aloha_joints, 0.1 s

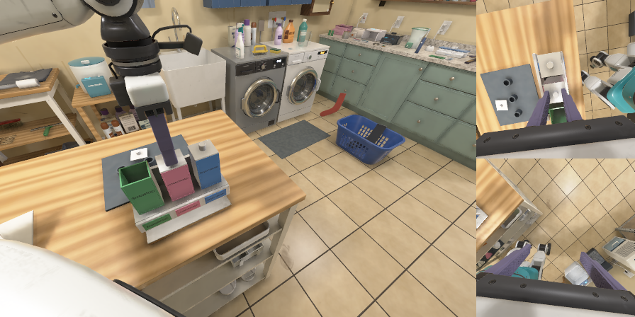R joints -15 137 43 104 -41 94 -139, 359 -256 323, 0 0 -100, 0 -100 0, 128. L joints 129 63 -105 119 115 -100 15, 357 279 211, -1 0 -100, -64 -77 1, 30. Torso joints 374. Head 23 43. Camera 146 32 468, 67 28 -68, 39 -92 0
[2.254, 1.108, -1.836, 2.069, 2.009, -1.740, 0.267, 0.24, -0.258, 2.398, 0.750, 1.818, -0.714, 1.648, -2.427, 1.00, 0.374, 0.398, 0.752]

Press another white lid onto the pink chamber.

[2.273, 1.112, -1.816, 2.015, 2.025, -1.792, 0.225, 0.24, -0.259, 2.400, 0.751, 1.818, -0.713, 1.647, -2.427, 1.00, 0.374, 0.399, 0.752]
